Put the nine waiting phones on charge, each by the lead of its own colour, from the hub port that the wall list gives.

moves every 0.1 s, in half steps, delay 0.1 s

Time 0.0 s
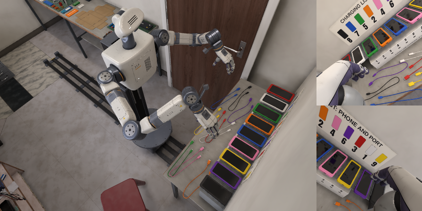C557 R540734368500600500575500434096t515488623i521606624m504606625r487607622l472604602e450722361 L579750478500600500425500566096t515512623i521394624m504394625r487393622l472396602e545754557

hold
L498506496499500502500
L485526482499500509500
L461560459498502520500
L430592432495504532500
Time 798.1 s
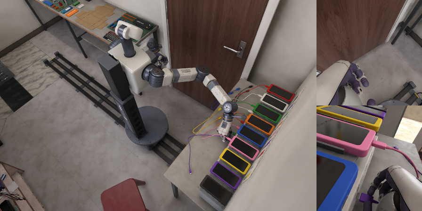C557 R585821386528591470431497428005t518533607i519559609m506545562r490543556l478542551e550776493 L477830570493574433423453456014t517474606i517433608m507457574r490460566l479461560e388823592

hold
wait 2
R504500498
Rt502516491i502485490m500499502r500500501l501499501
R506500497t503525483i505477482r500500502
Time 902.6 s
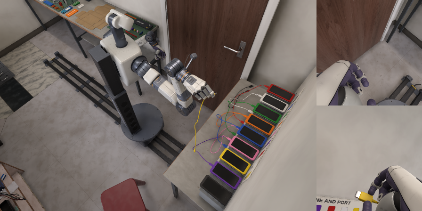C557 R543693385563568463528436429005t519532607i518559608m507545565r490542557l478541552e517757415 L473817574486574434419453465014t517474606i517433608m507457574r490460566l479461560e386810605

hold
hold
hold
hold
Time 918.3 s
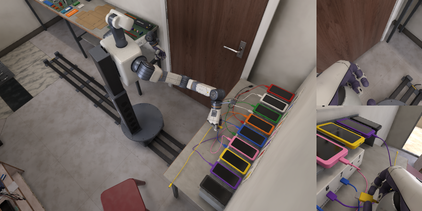C557 R570801399530593477447496415005t518533606i518560608m507545565r490543558l478542552e520791490 L473817574486574434419453465014t517474606i517433608m507457574r490460566l479461560e386810605

hold
hold
hold
hold
hold
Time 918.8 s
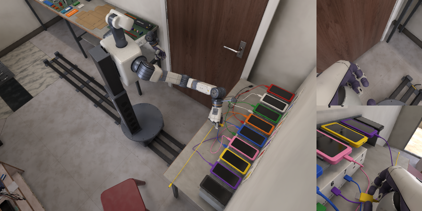C557 R572800401530593478449496414005t517533606i518560608m507545565r490543558l478542552e520791491 L473817574486574434419453465014t517474606i517433608m507457574r490460566l479461560e386810605

R496486500502484497500
R491474499501470494500
R488466500501462494500e488512500
R488468500501462494500i501495497
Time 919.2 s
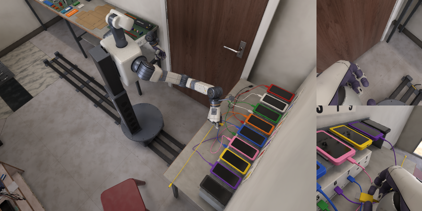C557 R571797401535592483461498408005t517533606i518560608m507545565r490543558l478542552e519792492 L473817574486574434419453465014t517474606i517433608m507457574r490460566l479461560e386810605

R489468498500460493500m500500499
R489468498500460493500
R489466498501462494500l501499500
R492468502501464494500m500500501
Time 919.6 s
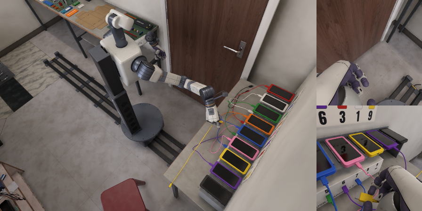C557 R569790402543590494489499401005t518533606i519560608m507545564r490543558l478542552e518793491 L473817574486574434419453465014t517474606i517433608m507457574r490460566l479461560e386810605

R505478512500474496500
R517488523501486498500
R524492530500492500500
R527494534500492500500t501502499i500495498m500500499
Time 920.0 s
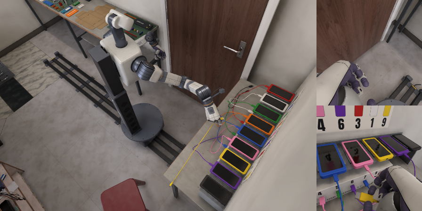C557 R570786405545589502505500400005t518533606i519560608m507545565r490542558l479541552e519792489 L472817574486574434419453465014t517474606i517433608m507457574r490460566l479461560e386810605

R526494531500492500500
R526494531500492500500
R526492531500492500500i501496498
R527492534500492500500
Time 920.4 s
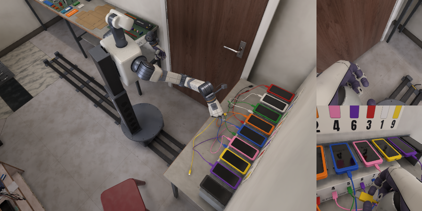C557 R576784412545589505511500401005t518532607i518559608m507545564r490542558l479541552e519791492 L472817574486574434419453465014t517474606i517433608m507457574r490460566l479461560e386810605

R527492534500492500500
R524494530500494500500
R515496518500496500500
hold
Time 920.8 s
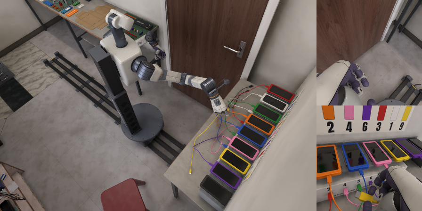C557 R581783418545589507516499401005t518532607i518559608m507545564r490542558l479541552e520790495 L473817574486574434419453465014t517474606i517433608m507457574r490460566l479461560e386810605

hold
hold
hold
hold
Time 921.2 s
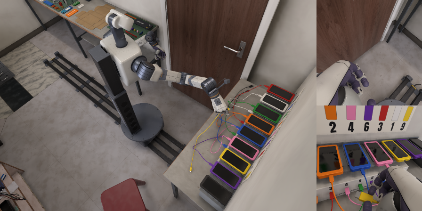C557 R581783419545589507517500401005t518532607i518559608m507545564r490542558l479541552e520790496 L473817574486574434419453465014t517474606i517433608m507457574r490460566l479461560e386810605

R500500500
hold
hold
hold
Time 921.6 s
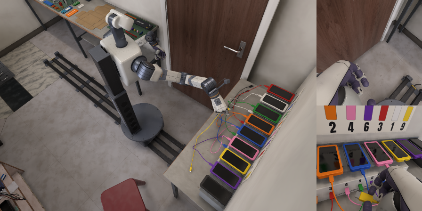C557 R581783419545589507517500401005t518532607i518559608m507545564r490542558l479541552e520790496 L473817574486574434419453465014t517474606i517433608m507457574r490460566l479461560e386810605

hold
hold
hold
R476508473501514503500
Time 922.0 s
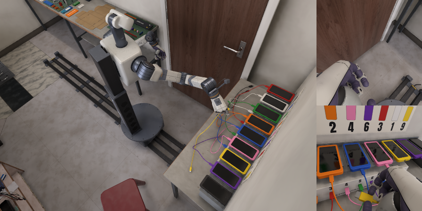C557 R581783419545589507517500401005t518532607i518559608m507545564r490542558l479541552e520790496 L473817574486574434419453465014t517474606i517433608m507457574r490460566l479461560e386810605

R452516443501530503500e499510478
R441518427500538504500e498512471
R439520426500538504500e501510470
R439520426500538504500e504506470
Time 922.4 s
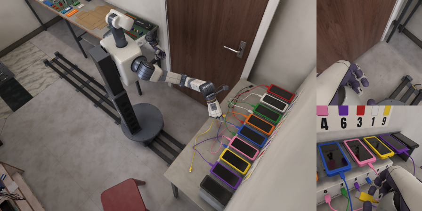C557 R572786407543590498496500400005t518532607i518559608m507545564r490542558l479541552e519791492 L473817574486574434419453465014t517474606i517433608m507457574r490460566l479461560e386810605

R437520425501540505500e506506466
R439520426500540507500m500500501
R441522427499538506500t499502499
R442526428499538506500
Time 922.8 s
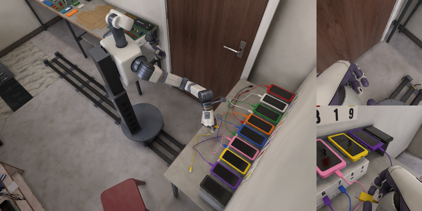C557 R559790391538592488469500405005t518532607i518559608m507545565r490542558l479541552e521792485 L473817574486574434419453465014t517474606i517433608m507457574r490460566l479461560e386810605

R446534430500538504500
R460552438500538504500
R472570445500538504500
R490586457500534504500i501495498
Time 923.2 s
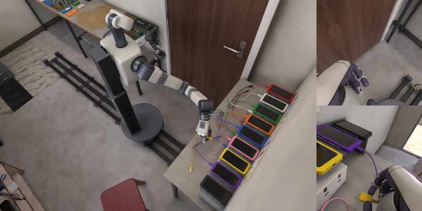C557 R549799377530593478445498417005t518532607i518559608m507545565r490542558l479541552e521793478 L472817574486574434419453465014t517474606i517433608m507457574r490460566l479461560e386810605

R501592466500528504500i501496498m500500499
R508584470500516504500t500503498i501495497
R507570467t500504498i500494497r500500499l500501499
R506544462m500500499
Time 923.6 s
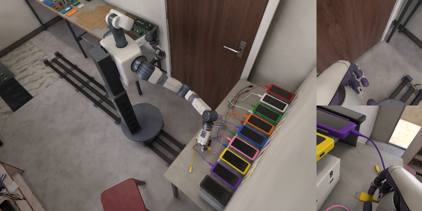C557 R549817369523594474431497427005t518533606i519559608m507545565r490542558l479541552e519795473 L473817574486574434419453465014t517474606i517433608m507457574r490460566l479461560e386810605

R502524460t500505497i501493496
R500510472t501506497i502492496m500500499r500501499
Rt500504498i501494497m500500499
Rt500502499i501496498
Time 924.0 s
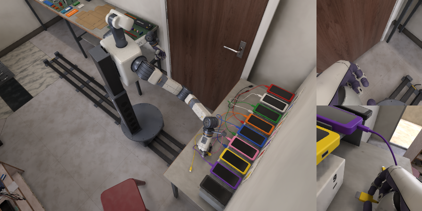C557 R549822362523594474432497427005t518533606i519559608m507545564r490543556l478542551e518796467 L473817574486574434419453465014t517474606i517433608m507457574r490460566l479461560e386810605

Rm500500501r500500501l500500501
Rr500499501
hold
R498484508
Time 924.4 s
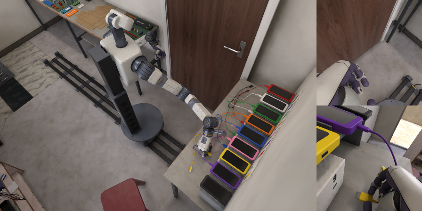C557 R549822362523594474432497427005t518532607i519559608m507545564r490543557l478542552e518796466 L473817574486574434419453465014t517474606i517433608m507457574r490460566l479461560e386810605

R493456524e503498515
R482432536498500499500
R464422542
R443428539498498496500t500503498i501495497
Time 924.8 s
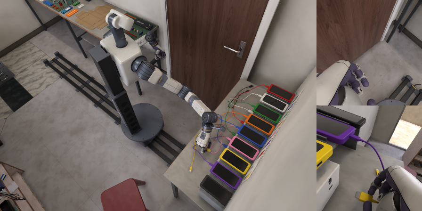C557 R547812367524593473432496427005t518532607i519559608m507545564r490542557l478542552e519796470 L473817574486574434419453465014t517474606i517433608m507457574r490460566l479461560e386810605

R422444531496496495500t500504498i501494497
R407454525495496497500m500500499r500501499l501500499
R404460523495498497500t500506497i501493496
R405460521495498497500i501492496l500500499
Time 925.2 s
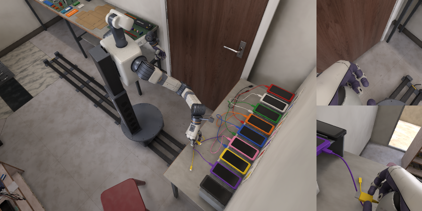C557 R530800374527592471433496426005t518532607i519559608m507545564r490543557l478542552e517797477 L473817574486574434419453465014t517474606i517433608m507457574r490460566l479461560e386810605

R407458521493496496500t500507497m500500499r499500499e481516505
R407456513494498499500t500505497i501493496e485514489
R405452505494500499500i501494497e493508473
R410448492495500501500t500502498i501496498e503500451
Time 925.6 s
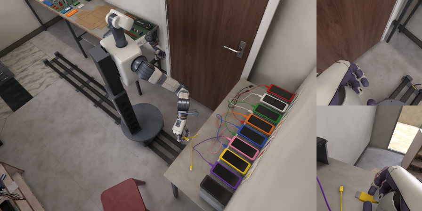C557 R511791377530590467435494425005t518533607i518559608m507545563r490543556l478542551e513800478 L473817574486574434419453465014t517474606i517433608m507457574r490460566l479461560e386810605

R414444481495500501500t499502499m500500501r500500501l501500501e509492432
R417440471495502504500m500500502e512484415
R422440467494504506500e509478408
R422440462494504506500e507472403
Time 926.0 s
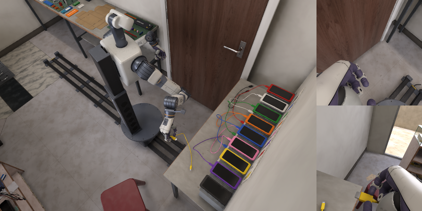C557 R493779373528589463434490425005t518533607i518559608m507545564r490543557l478542552e515799465 L473817574486574434419453465014t517474606i517433608m507457574r490460566l479461560e386810605

R422438462494504506500e504466401
R422438462494504506500e499458401
R422440462494504506500e496452403
R424442463495504504500e494446406
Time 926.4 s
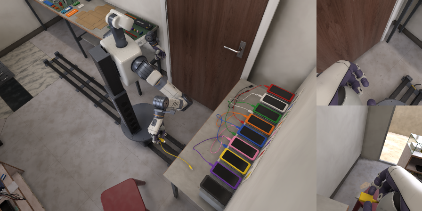C557 R476766365524588459433485428005t518533607i518559608m507545565r490543557l478542552e516792444 L473817574486574434419453465014t517474606i517433608m507457574r490460566l479461560e386810605

R428442465495504504500e491442414
R435448469495504504500e491444428
R447458476495502504500e491452444
R465472485
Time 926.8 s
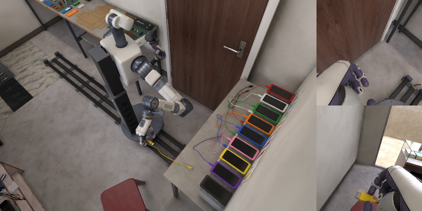C557 R461754357520587456432480430005t518532607i518559608m507545565r490543557l478542552e514778424 L472817574486574434419453465014t517474606i517433608m507457574r490460566l479461560e386810605

hold
R497498498
hold
R500500500
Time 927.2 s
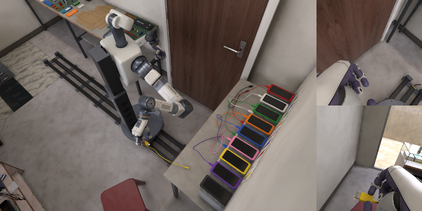C557 R459752356520587455432479430005t518532607i518559608m507545565r490543557l478542552e514776422 L473817574486574434419453465014t517474606i517433608m507457574r490460566l479461560e386810605

hold
hold
hold
hold
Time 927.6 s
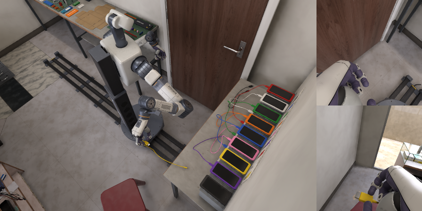C557 R459752356519587455432479430005t518532607i518559608m507545565r490543557l478542552e514776422 L473817574486574434419453465014t517474606i517433608m507457574r490460566l479461560e386810605

hold
hold
hold
hold
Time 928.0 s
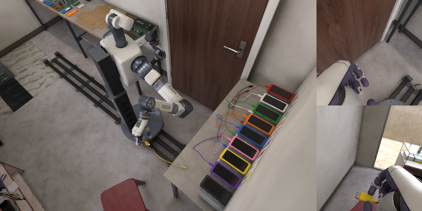C557 R459752356519587455432479430005t518532607i518559608m507545565r490543557l478542552e514776422 L473817574486574434419453465014t517474606i517433608m507457574r490460566l479461560e386810605

hold
hold
hold
hold
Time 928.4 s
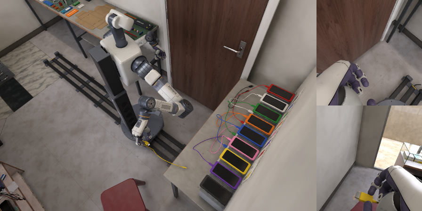C557 R459752356519587455432479430005t518532607i518559608m507545565r490543557l478542552e514776422 L473817574486574434419453465014t517474606i517433608m507457574r490460566l479461560e386810605

hold
hold
R530514508
R561528514503500499500
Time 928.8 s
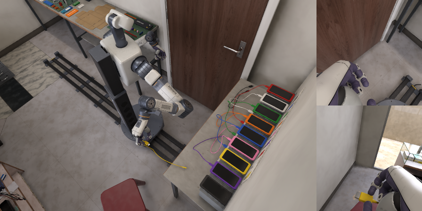C557 R460753356519587455432479430005t518532607i518559608m507545565r490543557l478542552e514777423 L472817574486574434419454465014t517474606i517433608m507457574r490460566l479461560e386810605

R583538520505500499500
R589538521505500499500t501503498r500499501l500499501e502556568
R591540522507500500500i501495498r500499500e500552569
R589540521508500498500t501504497i501494497m500500499r500500499l500500499e500542564
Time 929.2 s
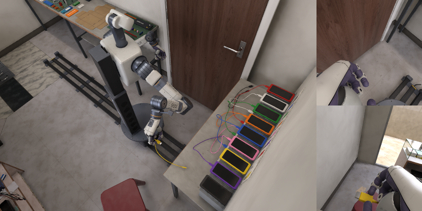C557 R476760360520589458431482430005t518533607i519559608m507545565r490542558l478541552e515786434 L473817574486574434419453465014t517474606i517433608m507457574r490460566l479461560e386810605

R589542521506500497500t500505497i501493497e502534565
R589540521505498499500t500506497i501493496e501530563
R589540521505498499500t500507497i501492496m500500499r500501499e501524558
R589540521506500497500t500506497i501493496e503518555
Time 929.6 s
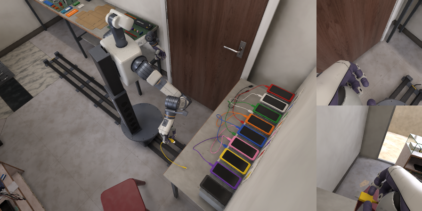C557 R495769365520590462431485429005t518533607i519559608m507545564r490542557l478541551e515794448 L473817574486574434419453465014t517474606i517433608m507457574r490460566l479461560e386810605

R589540521506500497500i501492496e503514550
R591542522505498499500t500507496e503510548
R591542522505498499500e503506543
R589540521505500499500e506502538
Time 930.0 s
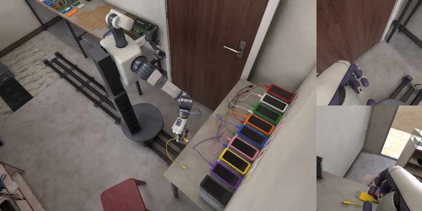C557 R514778370522591466431489428005t518533607i518559608m507545563r490543556l478541551e515798459 L473817574486574434419453465014t517474606i517433608m507457574r490460566l479461560e386810605

R587544518507500500500e504500533
R583552516507500500500
R578560508505500499500
R570570503504498498500
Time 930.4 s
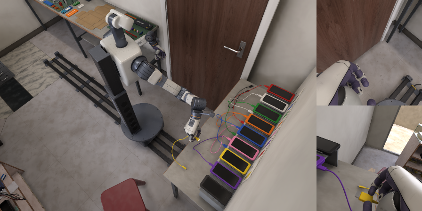C557 R531788374522593470431493428005t518533607i518559608m507545563r490543556l478541551e516798466 L473817574486574434419453465014t517474606i517433608m507457574r490460566l479461560e386810605

R560578495504498498500
R550586489504500498500t500506497i501493497
R544588484504500498500t500505497i501494497
R540586482t500506497i501493497
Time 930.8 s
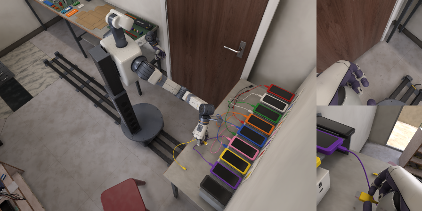C557 R544804373523593472431496428005t518533607i518559608m507545563r490543556l478541551e515799470 L473817574486574434419453465014t517474606i517433608m507457574r490460566l479461560e386810605

R528578475i502492496e487512483
R516568468t500507496e487510474
R508546458e494502466
R502526457e499496465
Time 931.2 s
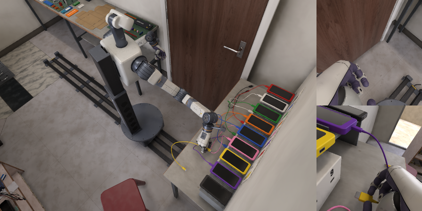C557 R549820367523593473431496427004t518533607i519559608m507545563r490543556l478541551e512801467 L473817574486574434419453465014t517474606i517433608m507457574r490460566l479461560e386810605

R500510472e501496475
Rt500504498i500494497
R500498500t500502499i500496498
Rm500500501r500500501l501500501
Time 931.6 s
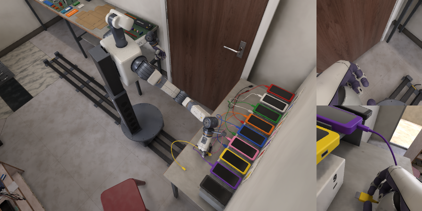C557 R549822362524593473431497427005t518532607i518559608m507545563r490543556l478541551e512801462 L473817574486574434419453465014t517474606i517433608m507457574r490460566l479461560e386810605

R500500500502500501500t500502498r500499501
Rm500500502
hold
hold
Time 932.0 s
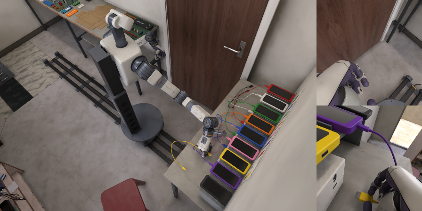C557 R549822362523594474431497427005t518532607i518559608m507545565r490542557l478541552e513800462 L473817574486574434419453465014t517474606i517433608m507457574r490460566l479461560e386810605

hold
hold
hold
hold
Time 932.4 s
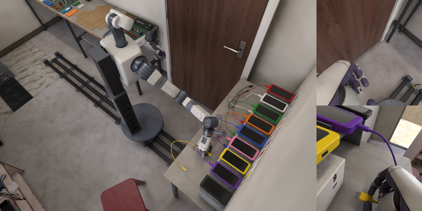C557 R549822362523594474431497427005t518532607i518559608m507545565r490542557l478541552e513800462 L473817574486574434419453465014t517474606i517433608m507457574r490460566l479461560e386810605

hold
hold
R519498483
R535498467501502503500
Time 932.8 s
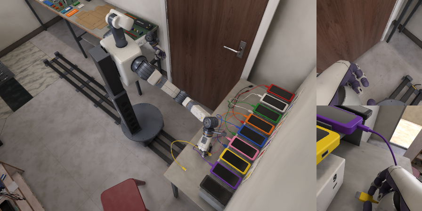C557 R551822361523594474431497427005t518532607i518559608m507545565r490542557l478541552e513800461 L472817574486574434419453465014t517474606i517433608m507457574r490460566l479461560e386810605

R538498466
R528500475
R515498486502500501500
hold
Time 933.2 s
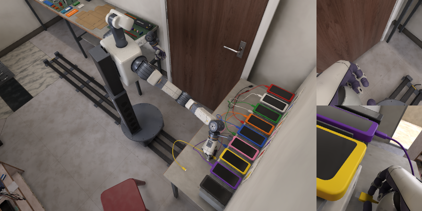C557 R557822356522594474431496428005t518532607i518559608m507545565r490542557l478541552e516795455 L473817574486574434419453465014t517474606i517433608m507457574r490460566l479461560e386810605

hold
hold
R502502501498498496500
R504504500496496495500
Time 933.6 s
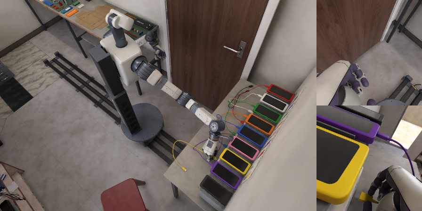C557 R557822356522594475431496428005t518532607i518559608m507545565r490542557l478541552e517794453 L473817574486574434419453465014t517474606i517433608m507457574r490460566l479461560e386810605

R504502498
R505500496
R506500494
R505500496
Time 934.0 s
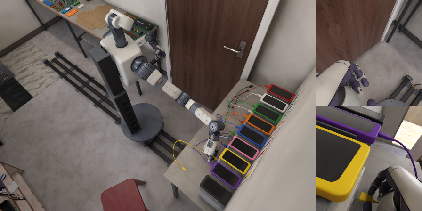C557 R558822355524593474432496427005t518532607i518559608m507545565r490542557l478541552e516795454 L473817574486574434419453465014t517474606i517433608m507457574r490460566l479461560e386810605

R504500498
Rt500503498i501495497
Rt500504498i501494497m500500499
Rm500500498r500501499
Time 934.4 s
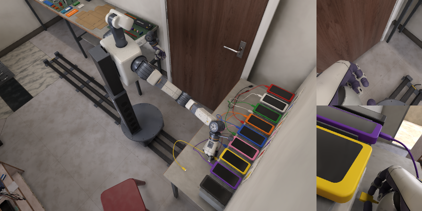C557 R558822355524593473432496427005t518533606i518559608m507545565r490542557l478541552e516795453 L472817574486574434419453465014t517474606i517433608m507457574r490460566l479461560e386810605

Rt501505497i501493496l500500499
Rt501506497i501492496
Rt501510495i502489494
Rt502519489i504481487m500500501r500499501l500500501
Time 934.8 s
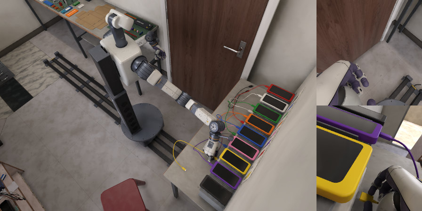C557 R558822355524593473432496427005t517533606i518559608m507545563r490543556l478541551e516795453 L472817574486574434419453465014t517474606i517433608m507457574r490460566l479461560e386810605

R504500498t504528480i507473478
R507500495t505529479i507473477r499500500
R510500494t505530478i507472476m500500499r500501499l500500499
R510500494i507471476
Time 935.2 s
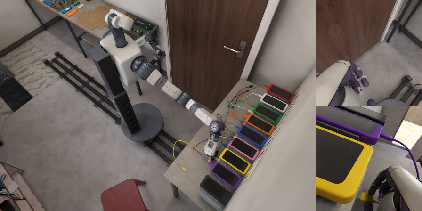C557 R559822355524594474432497427004t517533607i518560608m507545564r490542557l478541552e517794453 L472817574486574434419453465014t517474606i517433608m507457574r490460566l479461560e386810605

R513500494
hold
hold
hold
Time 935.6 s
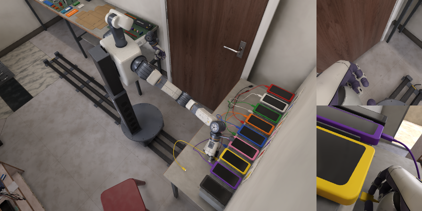C557 R559822354523594474432496427003t517535606i518561608m507545563r490543556l478541551e517794452 L472817574486574434419454465014t517474606i517433608m507457574r490460566l479461560e386810605

R512500500493498505500
R514498503488498509500
R517498503491500508500
R516500496495500504500t505527479i508468474
